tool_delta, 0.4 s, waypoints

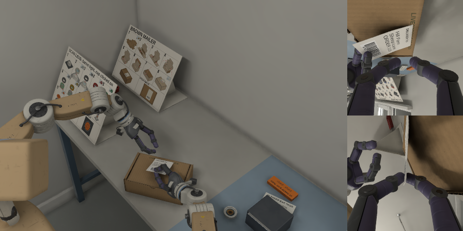R -64 1069 931, -58 26 77, -9 92 -38, 0, tips 0 -7 146, 0 5 146. L -77 1030 1021, 62 77 -17, 26 0 97, 13, tips 0 15 146, 0 -14 146. Base. Camera 1983, 0 65 76, 100 0 0

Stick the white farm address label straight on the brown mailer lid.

R502511503479499527501t500507496i500490496 L504499531500500500500t500500501i500500501 B500500500
